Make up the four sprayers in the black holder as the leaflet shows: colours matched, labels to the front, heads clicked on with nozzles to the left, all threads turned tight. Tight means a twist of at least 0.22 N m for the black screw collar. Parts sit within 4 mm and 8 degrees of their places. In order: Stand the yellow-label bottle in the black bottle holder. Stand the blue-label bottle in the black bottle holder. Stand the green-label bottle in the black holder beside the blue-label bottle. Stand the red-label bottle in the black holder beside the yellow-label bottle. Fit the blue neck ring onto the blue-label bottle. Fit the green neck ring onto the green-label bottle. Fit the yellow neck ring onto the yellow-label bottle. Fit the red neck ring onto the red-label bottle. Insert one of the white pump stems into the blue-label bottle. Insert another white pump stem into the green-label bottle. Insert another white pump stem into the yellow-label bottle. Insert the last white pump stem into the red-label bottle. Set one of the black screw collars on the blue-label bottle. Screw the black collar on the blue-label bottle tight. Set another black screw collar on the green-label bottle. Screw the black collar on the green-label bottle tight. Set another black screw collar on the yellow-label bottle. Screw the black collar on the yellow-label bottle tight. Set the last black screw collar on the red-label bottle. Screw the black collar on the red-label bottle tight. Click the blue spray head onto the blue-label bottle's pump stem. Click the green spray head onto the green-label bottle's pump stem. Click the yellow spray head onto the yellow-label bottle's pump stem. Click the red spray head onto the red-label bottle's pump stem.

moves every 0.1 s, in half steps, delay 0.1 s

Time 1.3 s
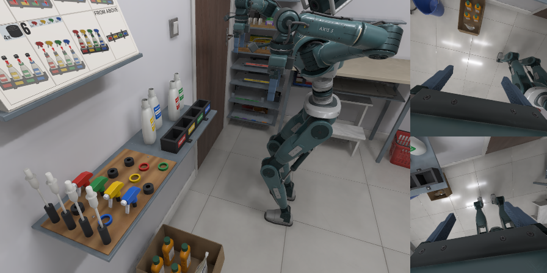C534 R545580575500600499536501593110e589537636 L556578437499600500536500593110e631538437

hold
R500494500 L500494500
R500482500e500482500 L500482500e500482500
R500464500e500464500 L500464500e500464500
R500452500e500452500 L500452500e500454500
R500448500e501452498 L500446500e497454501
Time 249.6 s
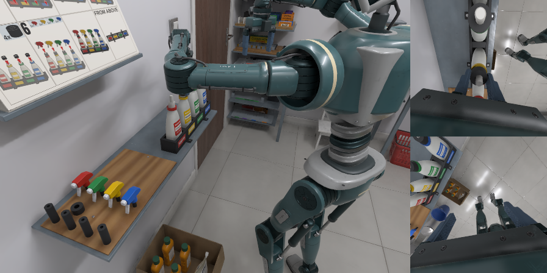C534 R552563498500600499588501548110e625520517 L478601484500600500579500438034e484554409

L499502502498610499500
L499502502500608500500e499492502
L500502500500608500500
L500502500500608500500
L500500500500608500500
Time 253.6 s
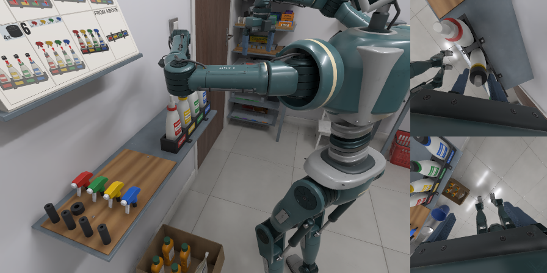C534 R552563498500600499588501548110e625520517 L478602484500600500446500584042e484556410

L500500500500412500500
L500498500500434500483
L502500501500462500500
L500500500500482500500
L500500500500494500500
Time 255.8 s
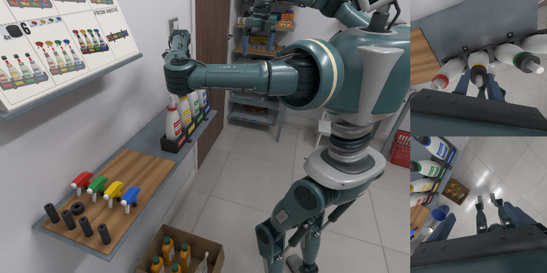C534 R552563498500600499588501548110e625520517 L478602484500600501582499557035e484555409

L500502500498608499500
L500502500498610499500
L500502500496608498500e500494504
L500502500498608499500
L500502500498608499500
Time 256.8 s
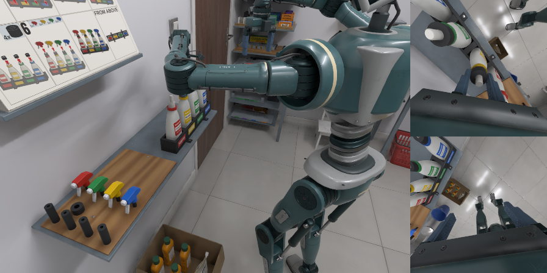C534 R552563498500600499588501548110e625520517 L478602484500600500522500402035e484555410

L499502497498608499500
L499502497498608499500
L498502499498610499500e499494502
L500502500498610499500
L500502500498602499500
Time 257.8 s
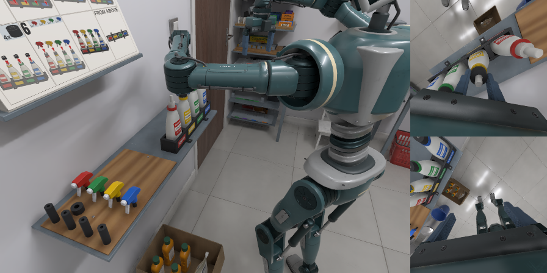C534 R552563498500600499588501548110e625520517 L478602484500600500409500458035e484554410

L500502500500488500508
L498500499500450500500
L500498500499412502500
L500500500499394502500e500496504
L500500500502390501500
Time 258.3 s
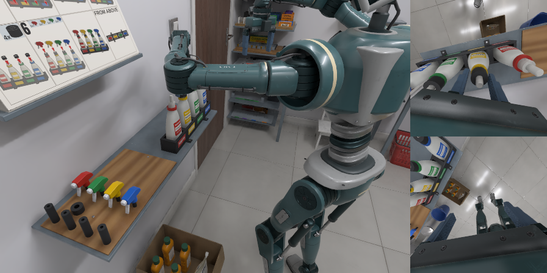C534 R552563498500600499588501548110e625520517 L478602484500600499435500424043e484555410

L500500500502388501500
L500500500502390501500
L500500500502390501500
L500500500501390503500e499494502
L500500500499388502500
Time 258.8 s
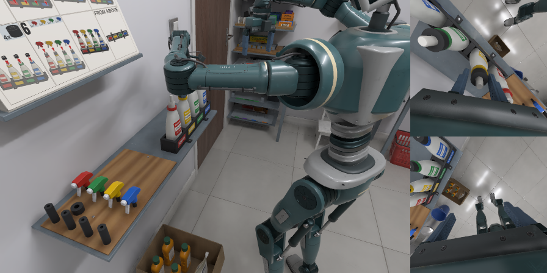C534 R552563498500600499588501548110e625520517 L478603484501600500528500404043e484555409

L500498500500388500500
L500500500502388501500
L500500500502388501500
L500502500502390501500
L500500500502390501500e499494502
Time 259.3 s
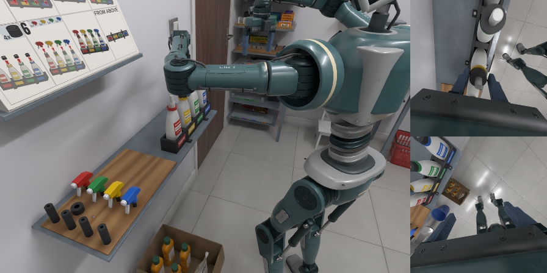C534 R552563498500600499588501548110e625520517 L478602484501600500596499473043e484555410

L500500500502390501500
L500498500502388501500
L500502500500388500500
L500500500500388500500
L500500500502390501500
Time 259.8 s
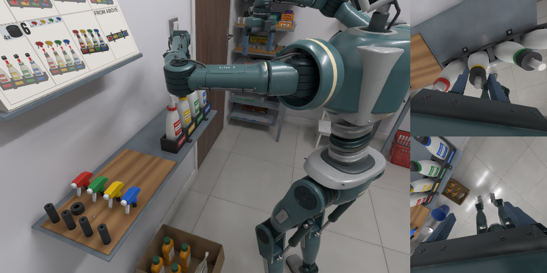C534 R552563498500600499588501548110e625520517 L478603484501600500575499566043e484555409

L500500500501390503500e500498500
L500500500501388503500
L501500503502388501500
L502502501502390501500
L500500500502390501500e499496502
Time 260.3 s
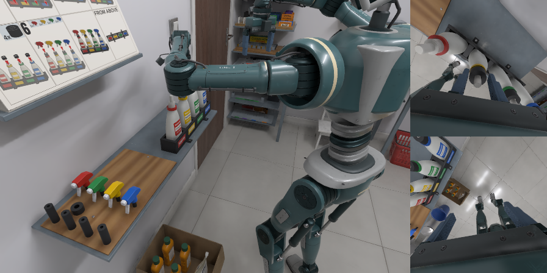C534 R552563498500600499588501548110e625520517 L478603484500600500484500599043e484556410

L500500500502390501500
L498498499502392501500
L500500500500410500500
L500500500500434500483
L500500500500462500500
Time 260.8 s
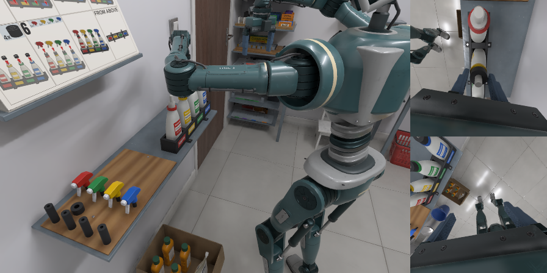C534 R552563498500600499588501548110e625520517 L478603484500600500413500549043e484556410

L501500498500482500500
hold
L500500500
L500500500500500500500
hold
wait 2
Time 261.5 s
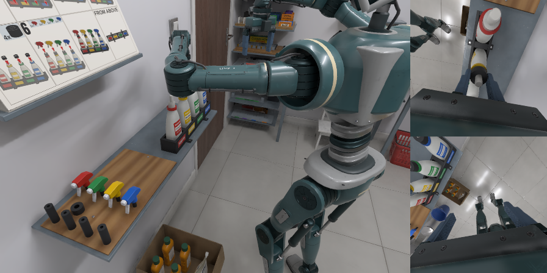C534 R552563498500600499588501548110e625520517 L478602484500600500407500538034e484556410

L500500500500544500500
L500500500500586500500e499492497
L500500500498606499500
L498500499498606499500
L498500499498606499500
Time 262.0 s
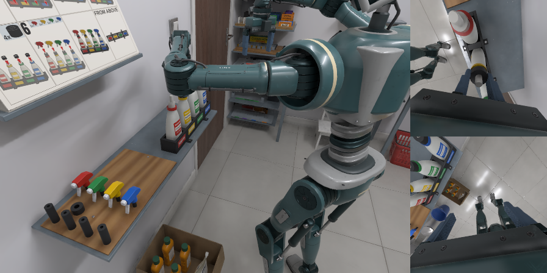C534 R552563498500600499588501548110e625520517 L478602484500600500444500583034e484555410

L500502500498606499500
L500502500498606499500
L500502500498606499500e500496500
L500502500498606499500
L498502499498608499500
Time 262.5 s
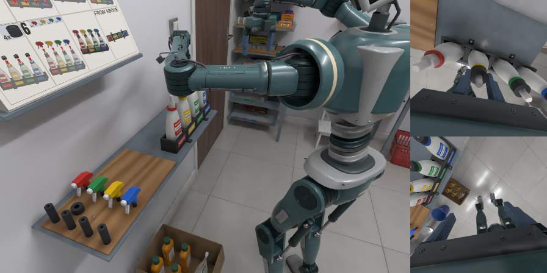C534 R552563498500600499588501548110e625520517 L478603484501600500535499594034e484556409

L498502499498608499500
L500502500497606501500
L500502500497606501500e500496500
L500502500497602501500
L498502499498576499500
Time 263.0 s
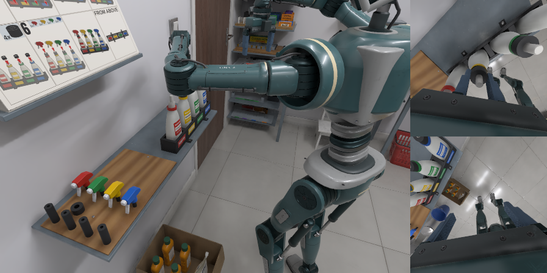C534 R552563498500600499588501548110e625520517 L478603484501600500597499525034e484555410

L497502501500548500500
L498502499499534502500
L500502500499530502500
L500502500499530502500
L497502501499530502500
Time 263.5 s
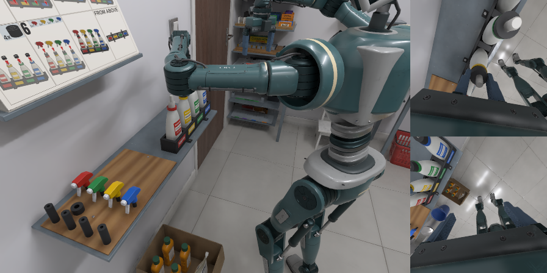C534 R552563498500600499588501548110e625520517 L478603484501600500599499484034e484555410

L497502501499530502500
L499502502499530502500
L500502500499530502500e499490502
L498502499500532500500
L498502499500532500500
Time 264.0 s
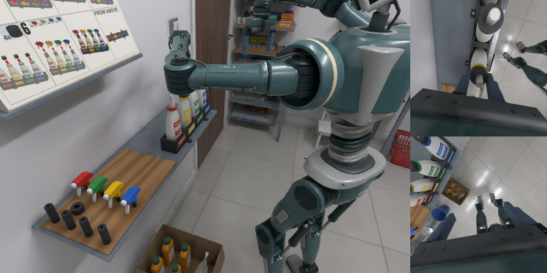C534 R552563498500600499588501548110e625520517 L478603484501600500591499458034e484555410

L498502499499530502500
L500502500499522502500
L499502502499516502500
L499502502500512500500
L500502500500512500500
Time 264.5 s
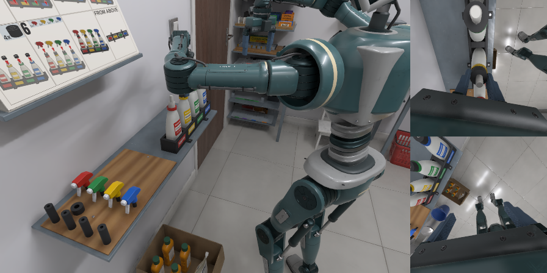C534 R552563498500600499588501548110e625520517 L478603484501600500581499441034e484554410

L500502500500512500500
L500502500500512500500
L500502500499512502500
L500502500499514502500
L500500500500498500500
